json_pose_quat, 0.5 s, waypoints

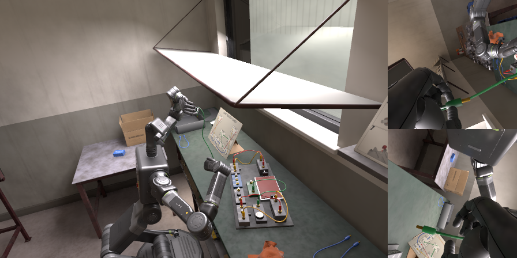R 401 -132 196, 57 68 -47, -77 64 0, 14, tips 17 27 107, 17 67 108, 6 43 75, -10 40 66, -21 39 60. L 371 -31 514, 80 -45 -41, 49 87 0, 0, tips 17 -35 105, 19 -56 107, 7 -45 62, -10 -42 56, -22 -42 51. Base. Camera 39 -1288 1025, 20 88 -42, 95 -28 -13
{"right": {"position": [0.401, -0.132, 0.196], "rotation": [0.467, -0.363, 0.776, 0.219], "gripper": 0.014, "thumb": [0.017, 0.027, 0.107], "index": [0.017, 0.067, 0.108], "middle": [0.006, 0.043, 0.075], "ring": [-0.010, 0.040, 0.066], "little": [-0.021, 0.039, 0.060]}, "left": {"position": [0.371, -0.031, 0.514], "rotation": [0.527, 0.211, 0.812, -0.139], "gripper": 0.000, "thumb": [0.017, -0.035, 0.105], "index": [0.019, -0.056, 0.107], "middle": [0.007, -0.045, 0.062], "ring": [-0.010, -0.042, 0.056], "little": [-0.022, -0.042, 0.051]}, "base": [0.000, 0.000, 0.000]}

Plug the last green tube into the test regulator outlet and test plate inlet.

{"right": {"position": [0.400, -0.132, 0.196], "thumb": [0.017, 0.026, 0.106], "index": [0.017, 0.067, 0.107]}, "left": {"rotation": [0.527, 0.211, 0.811, -0.139], "thumb": [0.020, -0.056, 0.093], "index": [0.023, -0.037, 0.094], "middle": [0.007, -0.044, 0.063], "ring": [-0.011, -0.042, 0.056]}}
